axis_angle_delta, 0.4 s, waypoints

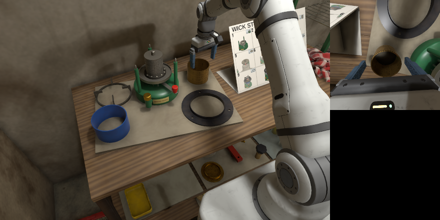R 699 -121 127, 1 0 -100, -18 98 0, 110. Base. Camera -30 349 697, 65 -24 -72, -39 -92 -5

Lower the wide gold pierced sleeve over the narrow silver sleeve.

position: 0.6 0.3 -3.8
base: 0.0 0.0 0.0
